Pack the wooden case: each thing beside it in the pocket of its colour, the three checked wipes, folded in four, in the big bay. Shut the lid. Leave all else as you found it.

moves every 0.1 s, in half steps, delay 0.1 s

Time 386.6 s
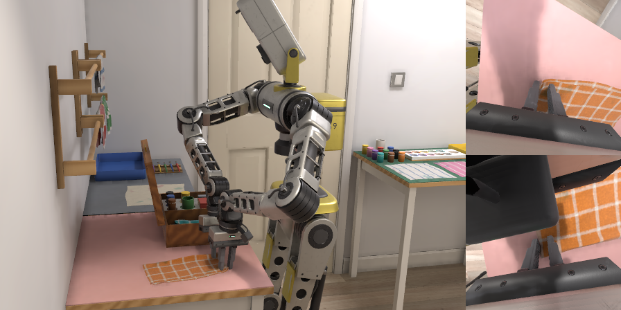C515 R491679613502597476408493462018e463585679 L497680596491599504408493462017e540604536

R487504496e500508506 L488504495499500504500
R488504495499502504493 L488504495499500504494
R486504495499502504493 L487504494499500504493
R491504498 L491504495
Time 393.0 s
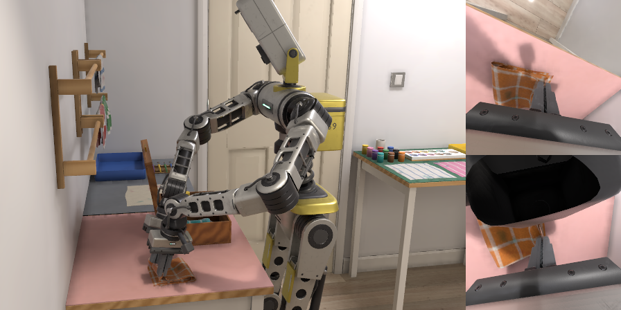C515 R445673589475593474414466461002e471590667 L452674572476596510410481460002e528599537

hold
L500500500
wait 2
R499500499500500500510 L499500499500500500510
R499500499500500500512 L497500497499500501512
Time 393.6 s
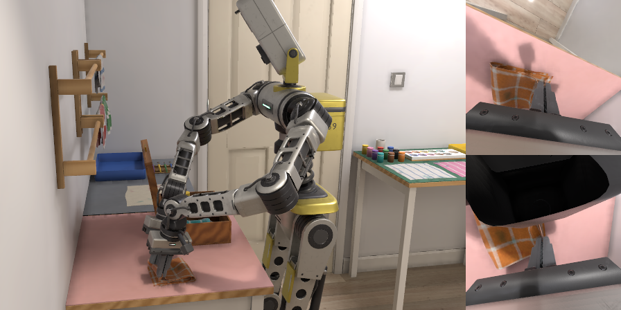C515 R444673589474593474414466461002e471590667 L452674572476596510410481460011e528599537

R497500497 L496500499
R497498497500500500508 L496500499499500499508
R494498497 L494498497
R493496496500500500505 L493496496500500500505
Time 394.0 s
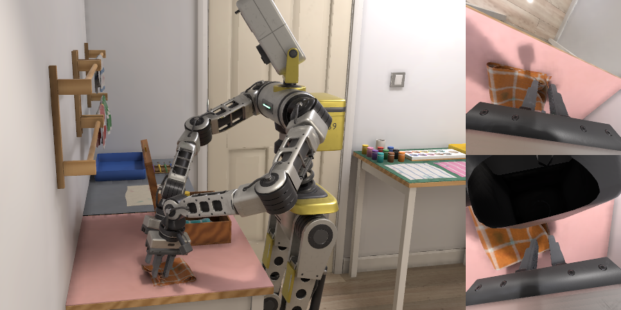C515 R443673589474593474414466461022e472590666 L451674572476597509410481460022e527599538

R494492497 L493492496
R497486497500500500503 L494486497500500500503
R500476503 L496478499
R509466508 L497470497
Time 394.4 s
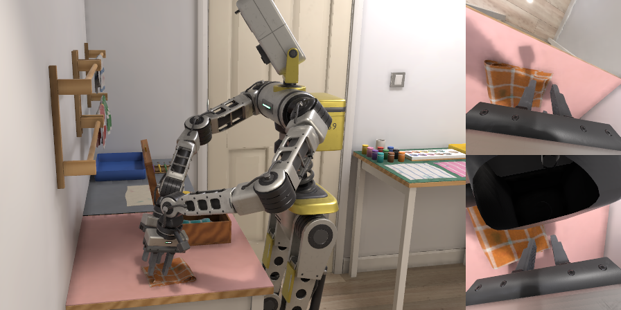C515 R443670588475593474414466461030e470588667 L450671571476597509410481460030e527598537

R522458515500502497500 L500464500499498499500
R535452521501502496504 L506462503498498496503
R545444531501502496500 L509462505498500496500
R551442539503502494500e470446532 L510462504498500496500
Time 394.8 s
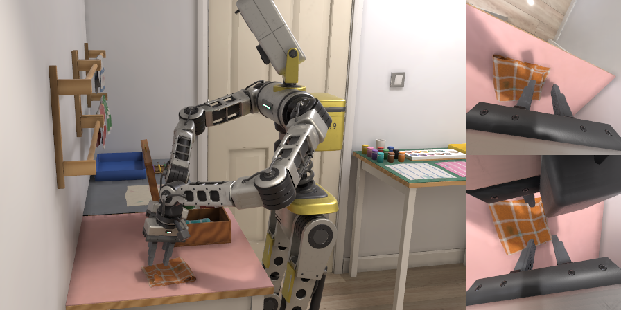C515 R450659593476594474413468462034e464580674 L451663571477597508410482459033e527595536

R552444547504502493500 L516468506498500496500
R551448557505504491500 L519476509500500494500
R550450567505506488500 L522482512497498494500
R549454574505506486503 L522488512497498494503
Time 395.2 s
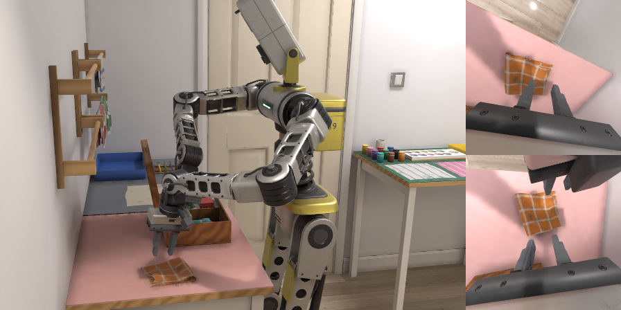C515 R461647605481596477410474464034e458570684 L455657573481598506410485459033e528593535

R545458579506506484500 L523492513497500494500
R538460580508506485500 L523496513498500496500
R525468585506506487500e489470571 L519498515498500496500
R510476590505506488500 L518502516497500494500
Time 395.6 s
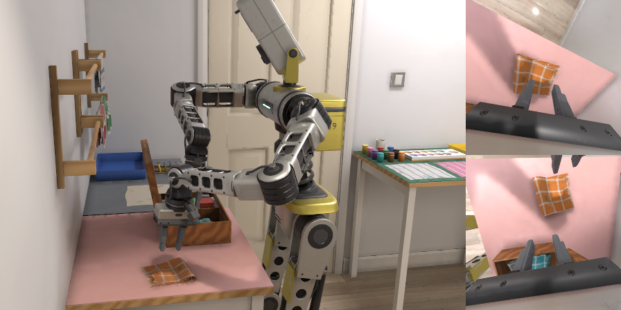C515 R469639622490598482407484467037e455563699 L460656576484599504410487459036e528593534

R497486595507504490500 L514504518
R489490598508504491500 L512506516497500497500
R485494600507504493500 L513508515497500497500
R482494600507504493500e517486597 L512508516498500496500
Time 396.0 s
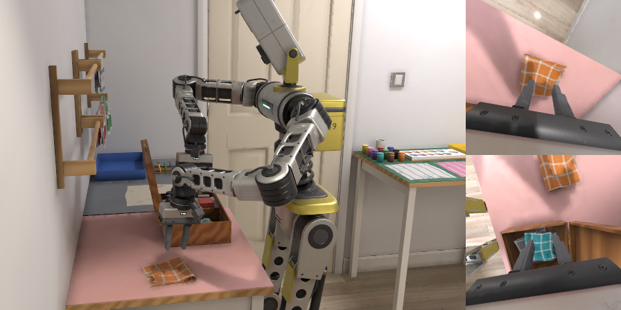C515 R468636644495599486405491470037e456561719 L463657580487599502409489459036e527594535

R482494600507504493500e524486598 L512506516497502494500
R482494597505504494500e531492593 L511506515
R483494598505504494500e540494593 L508508515497500497500
R480494599505504494500e546496588 L509510514497500497500
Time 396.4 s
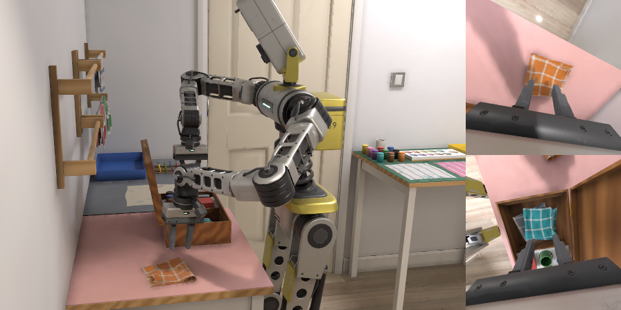C515 R464634666500599490404497473037e463558740 L465659583490599500409490460036e525595537

R480496599507502495500e552500588 L508510512
R480498599506502497500e556502575 L505510513499500499500
R480500599506502497500 L505512513e490500505
R479500600507502498500 L505512510e493500505
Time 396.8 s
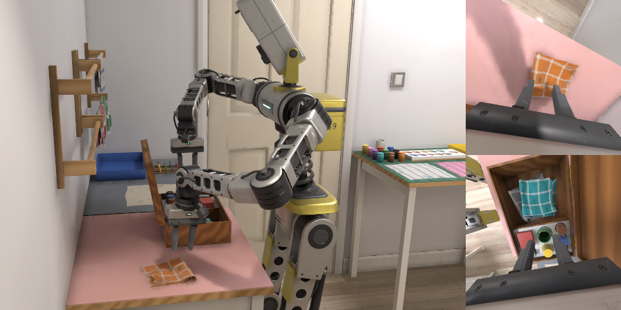C515 R460634687503600493403501474037e476559758 L467661586491600499409491460036e524596538

R478500599506502500500 L502510510
R479500597506502500500 L503512508499500499500
R480500599506502500500 L503512508
R480500599504502498500 L503512511
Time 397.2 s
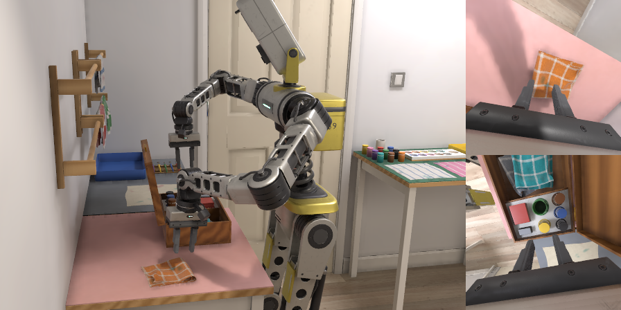C515 R455634709503600497403503476037e491562770 L467663588491600498409491461036e523598539

R480500596504502498500 L502512510
R480500590507500498500 L503512508499500499500
R482500576 L502510507
R487500559503502500500 L502508504
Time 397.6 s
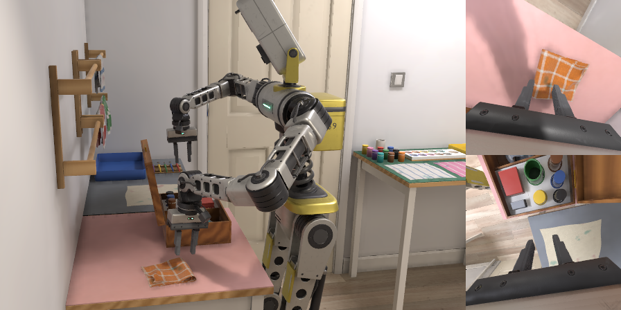C515 R451634729505600500403505476037e502565776 L468666590492600497409491461036e522599540

R493500537503502500500 L500504503
R497500519 L501502501
R496500507
hold
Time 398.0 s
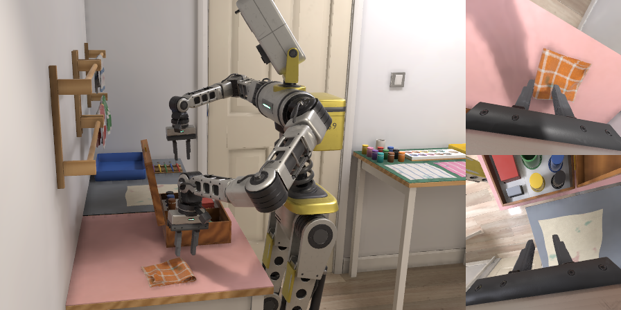C515 R450634734505600501403505477037e504565776 L468667590492600497409491461036e522600541

R500500500
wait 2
L500508500
L499516499
L500524497500498500500
